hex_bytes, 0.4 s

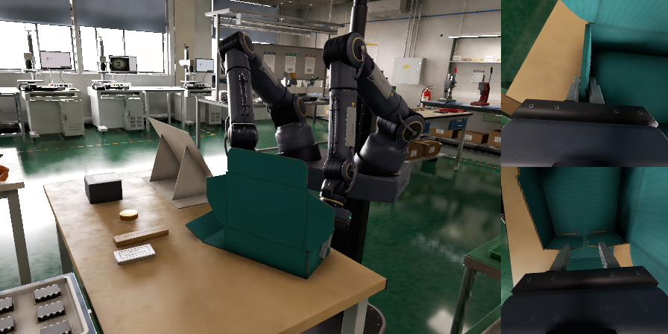R -14 408 943, 0 100 0, -52 0 -86, 55. L 191 454 816, -27 86 -43, -85 -1 52, 16. Base. Camera 1290, 1 28 96, 100 -4 0

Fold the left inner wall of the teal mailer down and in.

8008008008008008007DD8517E483480B7FD7F7E6A800800800
